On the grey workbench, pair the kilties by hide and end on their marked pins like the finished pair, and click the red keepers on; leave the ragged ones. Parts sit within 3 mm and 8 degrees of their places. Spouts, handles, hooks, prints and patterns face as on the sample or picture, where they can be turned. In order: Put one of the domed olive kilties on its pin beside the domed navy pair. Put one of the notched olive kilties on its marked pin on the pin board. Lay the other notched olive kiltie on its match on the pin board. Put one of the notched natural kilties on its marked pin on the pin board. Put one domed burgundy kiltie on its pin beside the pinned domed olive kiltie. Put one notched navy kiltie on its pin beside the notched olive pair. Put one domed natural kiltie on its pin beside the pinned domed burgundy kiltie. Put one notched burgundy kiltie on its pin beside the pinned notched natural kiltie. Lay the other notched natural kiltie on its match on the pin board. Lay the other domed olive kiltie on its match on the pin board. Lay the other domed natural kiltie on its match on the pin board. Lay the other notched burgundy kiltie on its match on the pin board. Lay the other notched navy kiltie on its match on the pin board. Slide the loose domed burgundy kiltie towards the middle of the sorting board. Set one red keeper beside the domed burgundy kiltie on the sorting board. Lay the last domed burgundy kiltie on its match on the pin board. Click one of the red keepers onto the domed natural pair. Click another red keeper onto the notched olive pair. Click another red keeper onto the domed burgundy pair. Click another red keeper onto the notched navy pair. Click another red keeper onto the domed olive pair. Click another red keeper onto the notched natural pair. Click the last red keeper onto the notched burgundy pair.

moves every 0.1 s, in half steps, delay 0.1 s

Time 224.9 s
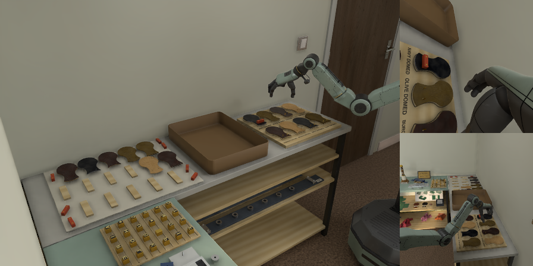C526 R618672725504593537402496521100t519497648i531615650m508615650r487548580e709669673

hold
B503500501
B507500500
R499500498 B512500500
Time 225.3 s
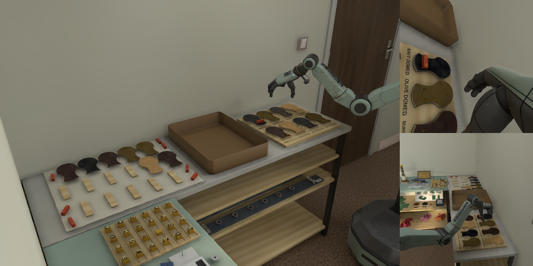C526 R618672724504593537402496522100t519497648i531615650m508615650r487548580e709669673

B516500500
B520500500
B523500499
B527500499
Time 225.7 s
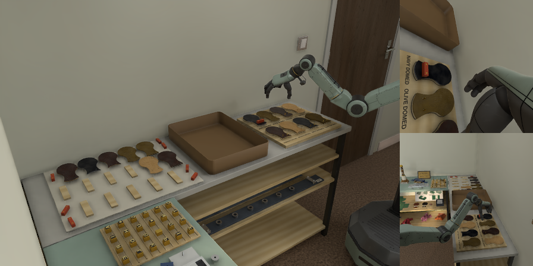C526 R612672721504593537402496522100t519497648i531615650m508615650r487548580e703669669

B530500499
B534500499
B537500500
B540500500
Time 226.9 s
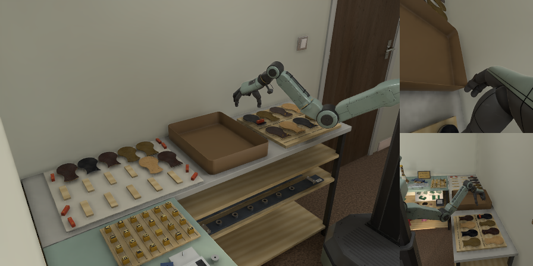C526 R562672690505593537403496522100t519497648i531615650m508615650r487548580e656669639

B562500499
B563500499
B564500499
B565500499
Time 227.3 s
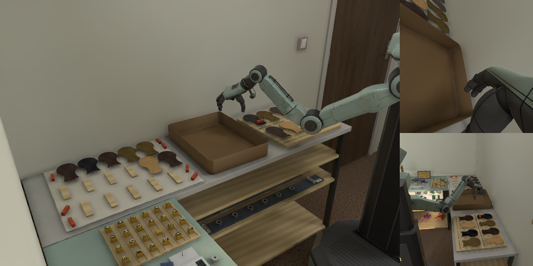C526 R539672675505593537403496523100t519497648i531615650m508615650r487548580e633669624

B566500499
B566500499
B566500499
B566500499
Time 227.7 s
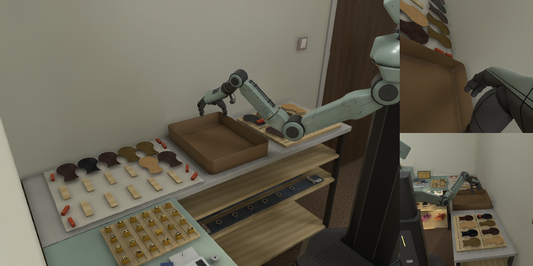C526 R514672660505593537403496523100t519497648i531615650m508615650r487548580e608669609

B565500499
B565500499
B565500499
B563500499
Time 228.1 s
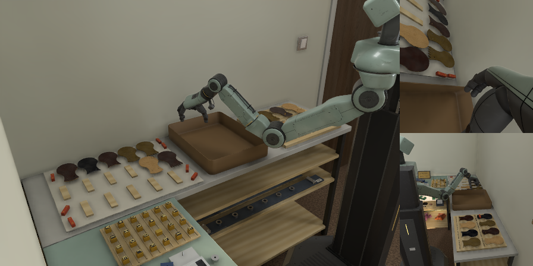C526 R489672645505593537403496523100t519497648i531615650m508615650r487548580e583669594

B562500499
B561500499
B559500499
B557500499
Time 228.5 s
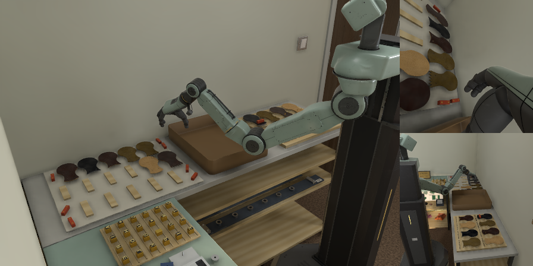C526 R466672630505593537403496524100t519497648i531615650m508615650r487548580e559669579

B555500499
B553500499
B550500499
B547500499
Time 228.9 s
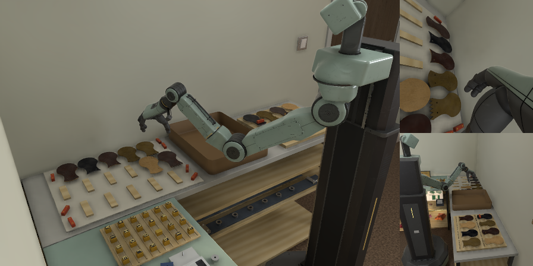C526 R446672618505593537403496524100t519497648i531615650m508615650r487548580e538669566

B545500499
B542500499
B539500499
B535500500
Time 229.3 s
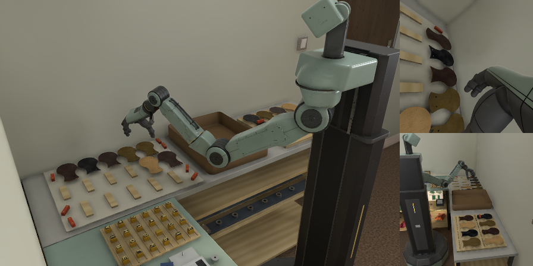C526 R429672608506593537403496524100t519497648i531615650m508615650r487548580e521669556

B532500500
B528500500
B524500499
B521500499
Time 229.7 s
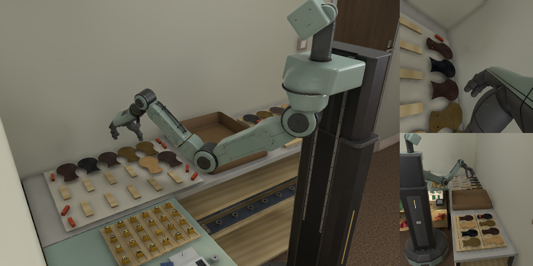C526 R417672601506593537403496524100t519497648i531615650m508615650r487548580e509669548

B517500500
B513500500
B509500500
B506500500
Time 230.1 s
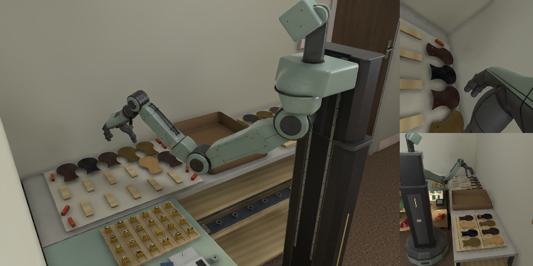C526 R412673598506593537403496524100t519497648i531615650m508615650r487548580e502669544

hold
hold
hold
R500498524
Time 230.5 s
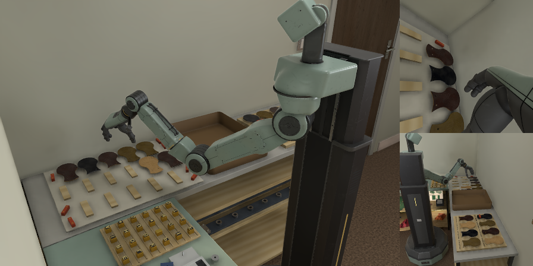C526 R411672598506593537403496524100t519497648i531615650m508615650r487548580e501669544

R495500549
R493500572497498500500
R492498586
R492496592498498501500
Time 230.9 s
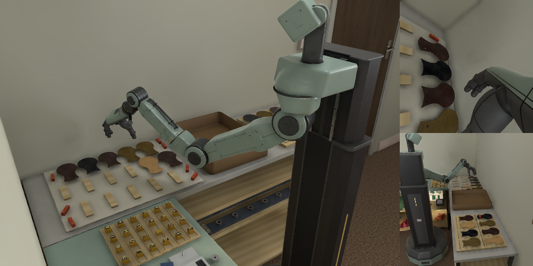C526 R410672610506593536403497524100t520496648i531615650m508615650r487548580e500665549

R492498586
R495498571500498503500
R496498551
R499498527
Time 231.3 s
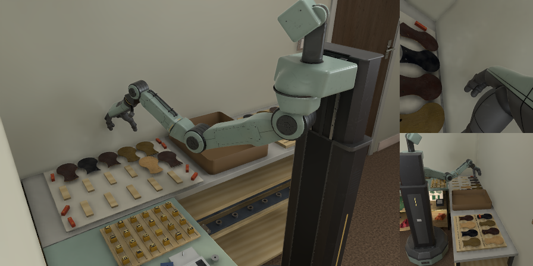C526 R408672627505594534403497523100t520496648i531615650m508615650r487548580e500654559

hold
R499498498
hold
R500504500
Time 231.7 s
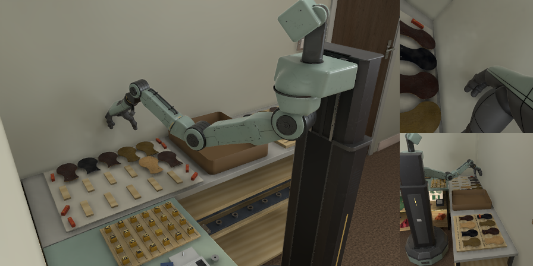C526 R408672629505594535403497522100t520496648i531615650m508615650r487548580e500652561

R498526501
R498554501
R498580501
R498596501
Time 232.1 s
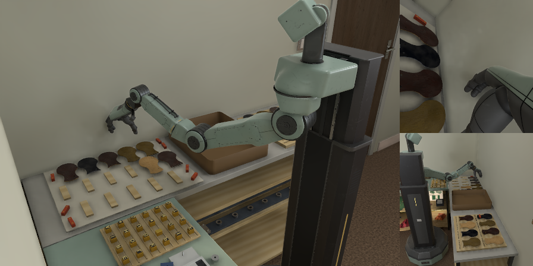C526 R407678629505594535403496522100t520496648i531615650m508615650r487548580e501654561

R500596500
R502590499
R500570497
R499546498
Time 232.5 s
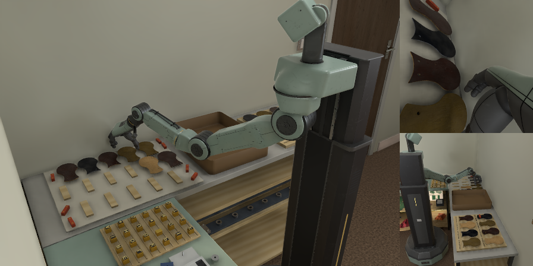C526 R407701629505594535403497523100t520496648i531615650m508615650r487548580e504661559

R500522500
hold
hold
R500500500
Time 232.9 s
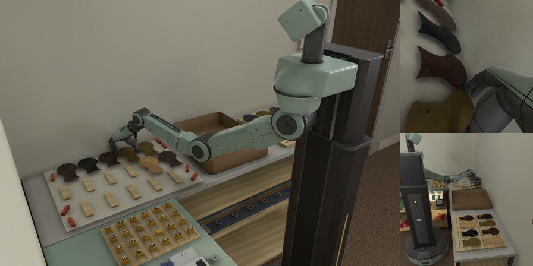C526 R407705629505594535403496522100t520496648i531615650m508615650r487548580e505663558

Rt500504500i500497500m500498500
Rt500507500i500494500m500495500
hold
Ri500498500m500499500
Rt500506501i499497501m500499500r500500499
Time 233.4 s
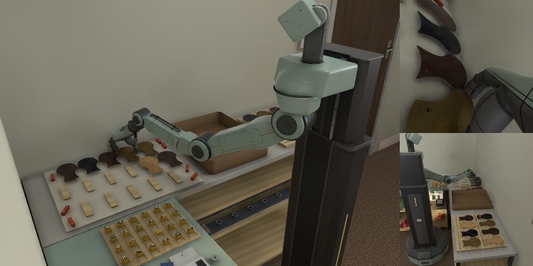C526 R407705629505594535403496522091t519501648i531611650m508611650r487548580e505663558

Rt500509501i499495501m500498500r500500496
hold
Rt501508501i500494501m500497500r500500496
R501502502t501507500i500494500m500497500r500500497
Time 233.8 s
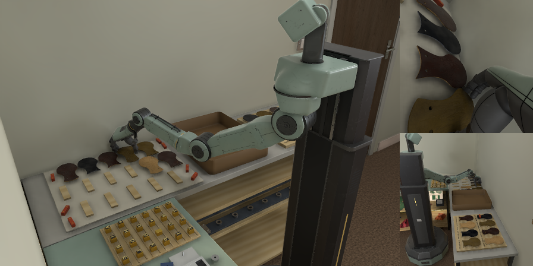C526 R407705629505594535403496522086t519505649i530610650m508609650r487548576e505663558

Rt501504500i500496500m500498500r500500497
Rt501502500r500501497
R500502500
R500500500t501500500r500501500
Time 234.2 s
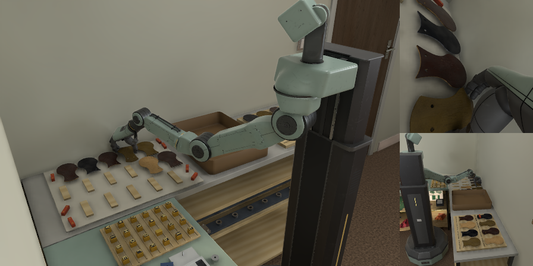C526 R407705629504594535403496522080t519509649i530607650m508607650r487549572e505663558

R500496500r500500502
R500488500r500500503
R500474500t499500500r500499503
R502454499502500499500i500499500m500501500r500499503
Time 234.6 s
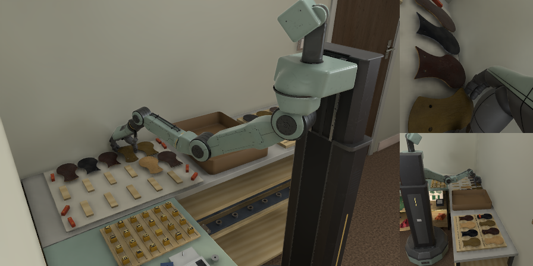C526 R407703630505594535403496522081t520507649i530607650m508607650r487549574e505663558

R503436500500500497500
R514420504499500496500r500500502
R529412509499500496500
R551418514500498494500
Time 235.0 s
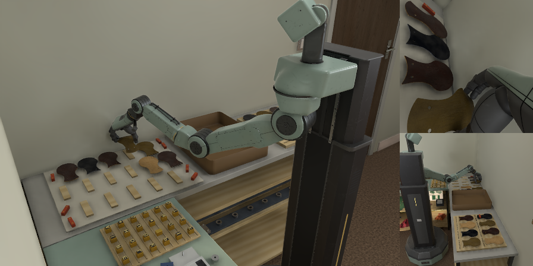C526 R409688630506593535403498522082t519507649i531608650m508608650r487548577e503659559

R569432519499498493500r500500501
R582452524499500493500
R590466525499500493500
R594480527499498493500
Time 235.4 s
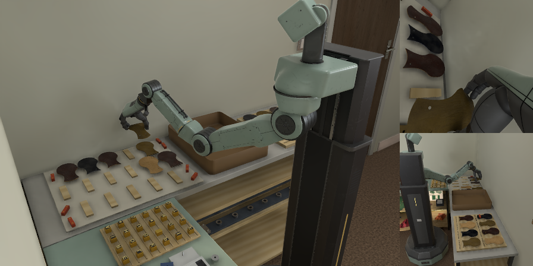C526 R425675635510593536402502521082t519506649i531608650m508608650r487548578e507660564

R599486528499498493500
R599494528498500491500
R593498528499500493500
R576502521499500493500
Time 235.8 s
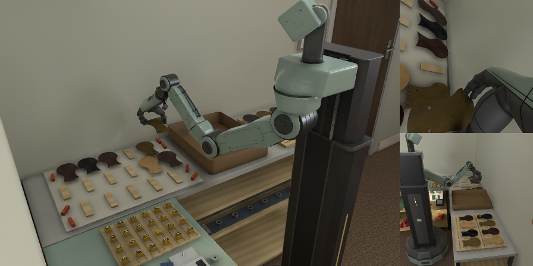C526 R444672640513592536402506520082t519506649i531608650m508608650r487548578e516666569

R556502515
R531502508499500496500
hold
hold
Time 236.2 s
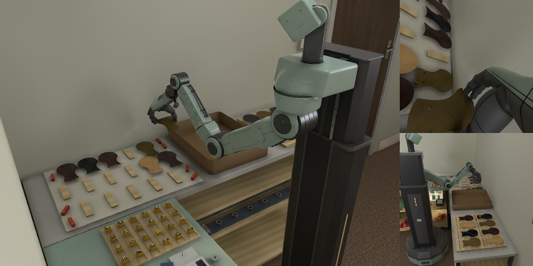C526 R457672644516592536402509519082t519506649i531608650m508608650r487548578e522669571

hold
hold
hold
B497500500
B492500500
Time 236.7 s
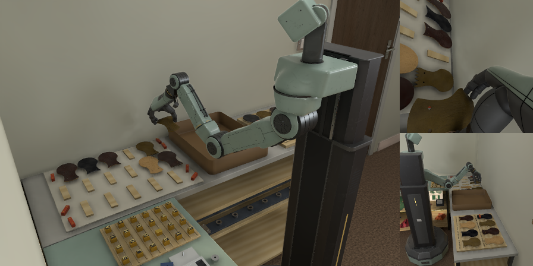C526 R457672644516592536402510520082t519506649i531608650m508608650r487548578e521668571

B487500500
B481500500
B475500500
B470500501
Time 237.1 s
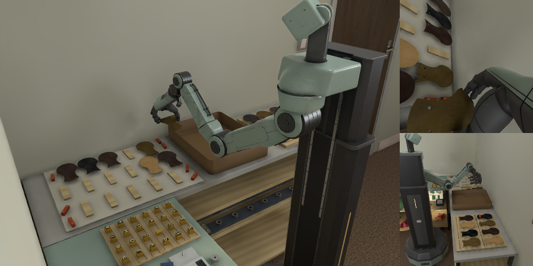C526 R461672647516592536402510520082t519506649i531608650m508608650r487548578e526668574

B466500501
B461500501
B456500501
B452500501
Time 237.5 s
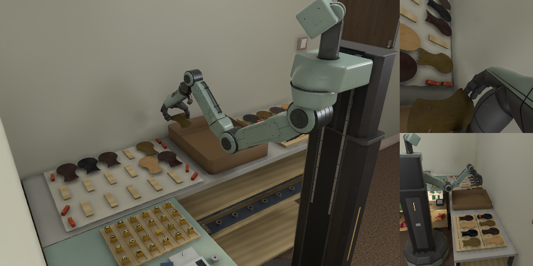C526 R474672654516592536402510519082t519506649i531608650m508608650r487548578e539668582

B449500501
B446500501
B443500501
B441500501
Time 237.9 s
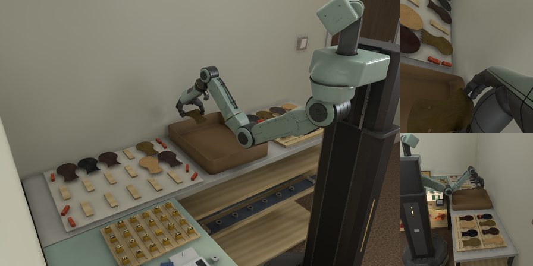C526 R493672666516592536402510519082t519506649i531608650m508608650r487548578e558668594

B439500501
B437500501
B436500501
B436500501
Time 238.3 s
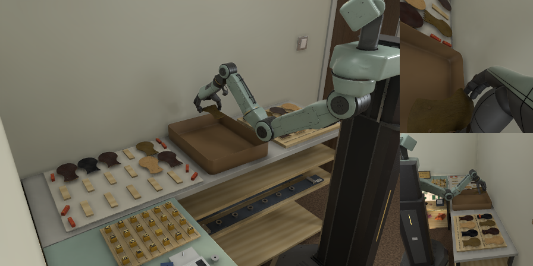C526 R516672680516592536402510519082t519506649i531608650m508608650r487548578e581668608

B436500501
B437500501
B438500502
B439500502
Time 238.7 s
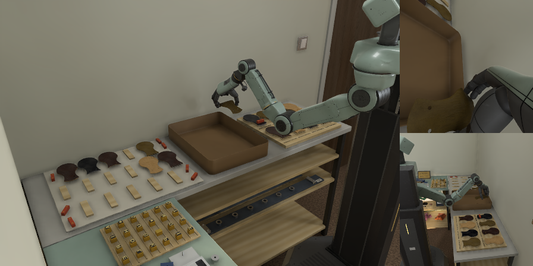C526 R540672695516592536402510519082t519506649i531608650m508608650r487548578e605668623

B441500501
B444500501
B446500501
B450500501
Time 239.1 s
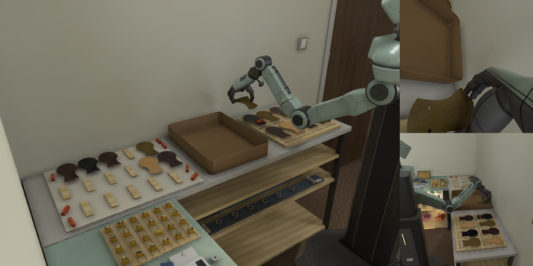C526 R562672708516592536402509518082t519506649i531608650m508608650r487548578e627668637

B454500501
B458500501
B462500500
B467500500
